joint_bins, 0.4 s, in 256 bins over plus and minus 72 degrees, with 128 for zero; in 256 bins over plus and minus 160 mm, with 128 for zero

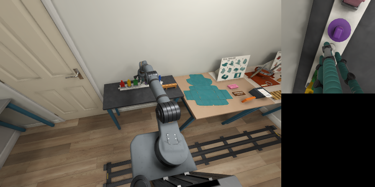R joints 8 -11 86 26 -16 60 13, 819 16 75, 29 2 -96, -41 -90 -14, 34. Torso joints 872. Base. Head -9 52. Camera 15 157 879, 61 -10 -79, -16 -99 0

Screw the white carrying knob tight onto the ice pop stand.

124 133 126 132 129 126 205 61 128 128 128 128 128 128
